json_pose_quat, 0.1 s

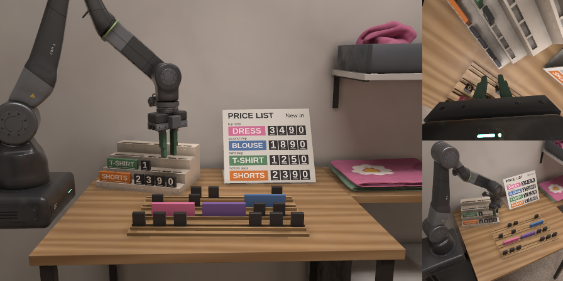R 474 53 937, 0 0 -100, 76 65 0, 24. Base. Camera 572 -1167 1225, 2 98 -20, 100 -3 -1
{"arm": {"position": [0.474, 0.053, 0.937], "rotation": [0.001, -0.420, -0.908, -0.001], "gripper": 0.024}, "base": [0.000, 0.000, 0.000]}

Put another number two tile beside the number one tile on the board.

{"arm": {"position": [0.501, 0.021, 0.938], "rotation": [0.002, -0.549, -0.836, -0.001]}}
